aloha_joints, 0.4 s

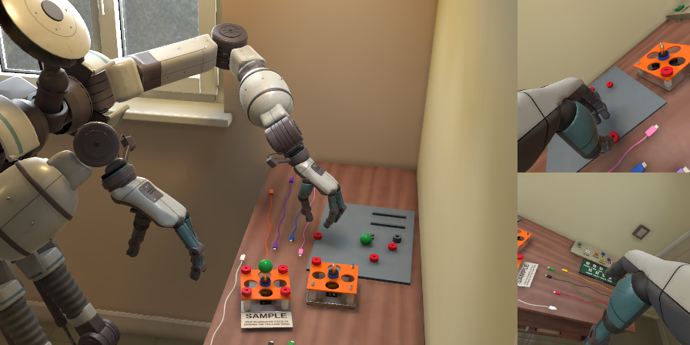R joints 83 65 -30 126 -112 98 -135, 617 -331 319, 0 0 -100, 100 0 0, 119, tips 21 -14 152, 30 130 154, 6 130 155. L joints 130 66 -120 116 53 -53 68, 711 324 78, 1 -1 -100, -100 -4 0, 34, tips 21 -31 153, 33 -85 155, 9 -85 154. Torso joints 465. Base. Camera 1216 -1279 1059, -35 82 -45, 92 40 1
[2.270, 1.144, -2.098, 2.016, 0.927, -0.918, 1.184, 0.28, 0.021, -0.031, 0.153, 0.033, -0.085, 0.155, 0.009, -0.085, 0.154, 1.445, 1.142, -0.520, 2.196, -1.963, 1.710, -2.356, 1.00, 0.021, -0.014, 0.152, 0.030, 0.130, 0.154, 0.006, 0.130, 0.155, 0.465, 0.000, 0.000, 0.000]

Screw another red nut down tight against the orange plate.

[2.244, 1.140, -2.097, 2.013, 0.893, -0.930, 1.217, 0.28, 0.021, -0.031, 0.153, 0.033, -0.085, 0.154, 0.009, -0.085, 0.154, 1.446, 1.142, -0.520, 2.197, -1.963, 1.711, -2.356, 1.00, 0.021, -0.014, 0.152, 0.030, 0.130, 0.154, 0.006, 0.130, 0.155, 0.465, 0.000, 0.000, 0.000]
